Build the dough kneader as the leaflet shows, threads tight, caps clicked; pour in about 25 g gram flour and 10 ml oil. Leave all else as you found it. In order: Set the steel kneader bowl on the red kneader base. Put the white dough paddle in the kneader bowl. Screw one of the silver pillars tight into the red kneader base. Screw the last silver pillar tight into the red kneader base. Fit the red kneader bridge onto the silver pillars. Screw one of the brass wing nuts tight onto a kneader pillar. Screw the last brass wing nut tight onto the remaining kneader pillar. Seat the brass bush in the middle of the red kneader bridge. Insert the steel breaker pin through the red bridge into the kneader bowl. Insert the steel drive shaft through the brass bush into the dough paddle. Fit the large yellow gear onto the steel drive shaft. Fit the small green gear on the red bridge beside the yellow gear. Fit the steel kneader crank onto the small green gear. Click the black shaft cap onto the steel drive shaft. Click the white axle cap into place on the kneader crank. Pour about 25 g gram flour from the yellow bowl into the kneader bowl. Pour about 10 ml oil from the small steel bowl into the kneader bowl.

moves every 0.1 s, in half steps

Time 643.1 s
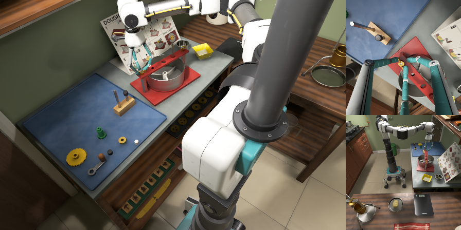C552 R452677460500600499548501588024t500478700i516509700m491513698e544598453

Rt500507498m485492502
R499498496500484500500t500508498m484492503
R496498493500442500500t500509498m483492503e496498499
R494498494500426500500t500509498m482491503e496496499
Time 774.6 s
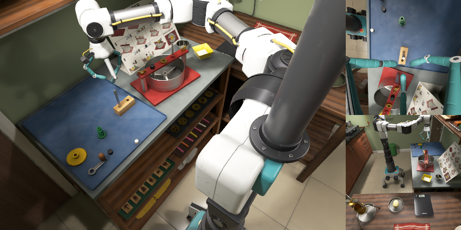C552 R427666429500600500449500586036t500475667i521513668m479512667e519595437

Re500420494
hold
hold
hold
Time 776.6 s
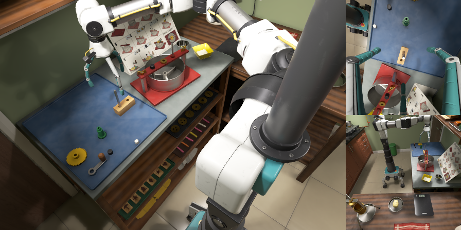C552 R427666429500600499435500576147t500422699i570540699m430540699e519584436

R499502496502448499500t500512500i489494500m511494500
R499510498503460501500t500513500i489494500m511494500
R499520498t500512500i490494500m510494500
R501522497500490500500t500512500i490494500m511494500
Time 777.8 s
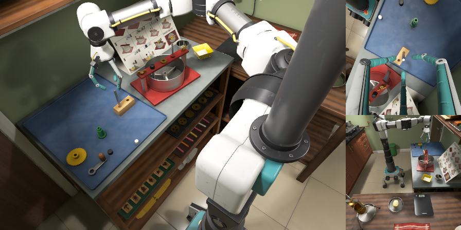C552 R427670429500600500420500559055t500470700i531518700m470518699e518587436

Rt500511500i489494500m510494500
Rt500505500i489494500m510494500
Rt500503500i496498500m504497500
Ri496498500m503498500
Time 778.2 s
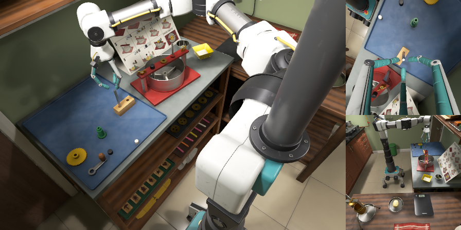C552 R427670429500600500420500559030t500480699i519511700m482511699e518587436

R499500498t500505499i495497499m504497499
R499508496t500501500i499499500m501499500
R499518496t500499500i499500500
R501534496i501501501
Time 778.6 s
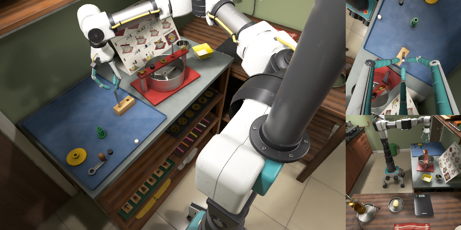C552 R427671429500600500420500559025t500482699i517510699m483509699e518587436

R501546496e496522501
R501546496e496520499
R499534498
R499520496
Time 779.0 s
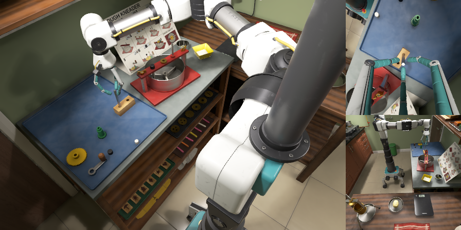C552 R427679429500600500420500559026t500481699i517510700m483509699e517590436

hold
hold
R501498497
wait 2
Rt500504500i495497499m504498500
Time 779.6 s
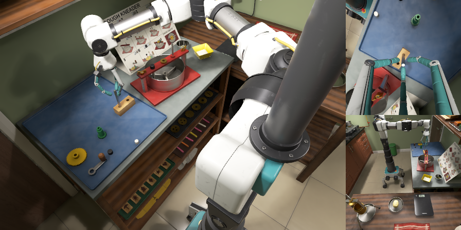C552 R427680429500600500420500559026t500481699i517510700m483509699e517591436

hold
Rt500504500i495497499m504498500
Rt500504500i496498500m504498500
Rt500504500i497498500m504498500
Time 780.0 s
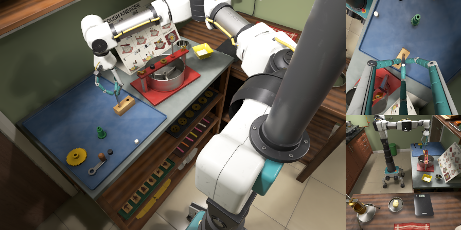C552 R427680429500600500420500559014t500486699i511507699m488507699e517591436

Rt500504500i497498500m504498500
Rt500504500i496498500m504498500
Rt500504500i496498500m504498500
Rt500504499i495497498m506496498
Rt500514494i482489491m519489491
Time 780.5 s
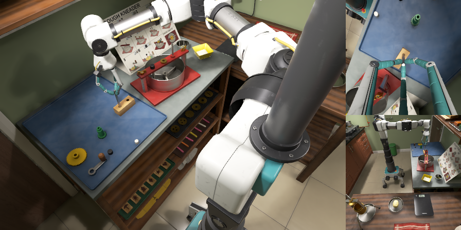C552 R427680429500600500420500559007t500490700i509505700m491505700e517591436

Rt500523489i471483484m530482483
Rt500525488i468481482m533481481
hold
hold
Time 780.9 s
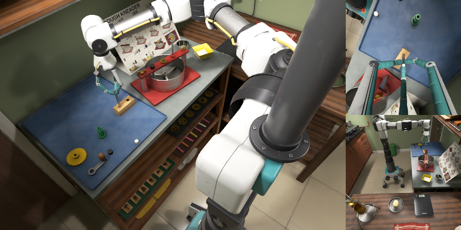C552 R427680429500600500420500559004t500492698i507505699m493505699e517591436

R501490496i468481482
R501476497
R501454497
R502432499
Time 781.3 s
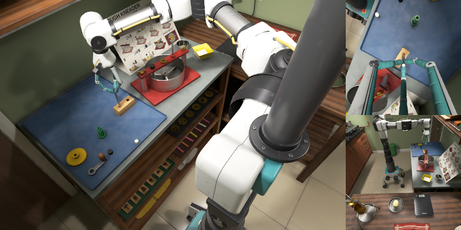C552 R427676429500600500420500559004t500492698i507505699m493505699e518590436

R511418507500490500500
R524408524500474500500e532462509
R544406541500456500500e553460515
R558402559499442503500e565464519
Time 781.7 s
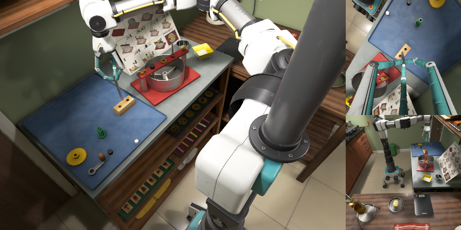C552 R431661433499600500411499546004t500492698i507505699m493505699e522584438

R570402570499432503500e576468520
R575402577499426503500e575472518
R577404578500422500500
R580414582500420500500
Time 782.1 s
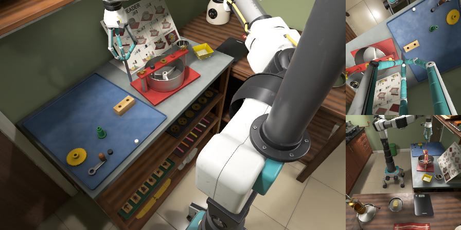C552 R443646446498600498400498506004t500492698i507505699m493505699e535578441

R584426587501418502500t500522490
R590446593501418502500
R596466600501418504500e573504511
R599486601501420502500
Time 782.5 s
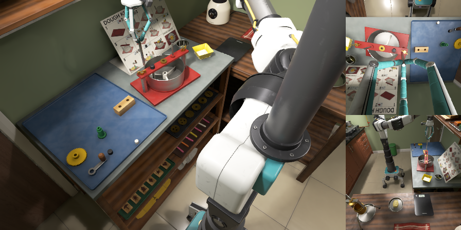C552 R458637462497600497408496460004t500492698i507505699m493505699e548578443

R596498598501422504500
R590508591501428502500
R572514576503442501500
R549522548503462501500
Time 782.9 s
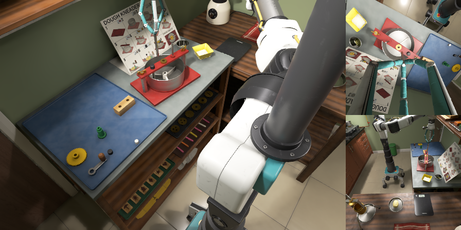C552 R471639476497600496428495430004t500492698i507505699m493505699e558581444

R526526523503478501500
R510522505
R502512499
R499504496
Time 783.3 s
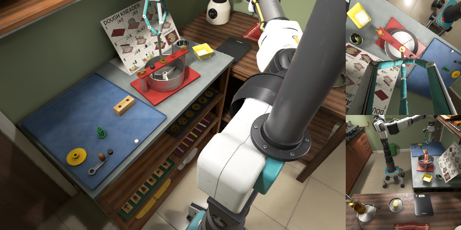C552 R475643480496600496435495424004t500492698i507505699m493505699e560583444

hold
R501500496
hold
hold
